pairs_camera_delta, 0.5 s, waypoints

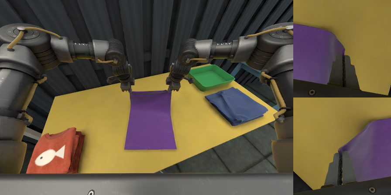R 153 -50 651, -7 47 88, -2 88 -47, 4. L -109 -47 648, 7 47 88, 1 -88 47, 2. Base. Camera 1419, 0 -65 -76

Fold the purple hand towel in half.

R: position x=+0 y=-1 z=+2 rotation rx=+0.1 ry=+0.0 rz=+0.0 grip=-4 | L: position x=+0 y=-1 z=+3 rotation rx=+0.0 ry=+0.0 rz=+0.0 grip=-2 | base forward=-30 left=+0 turn_left=+0.0
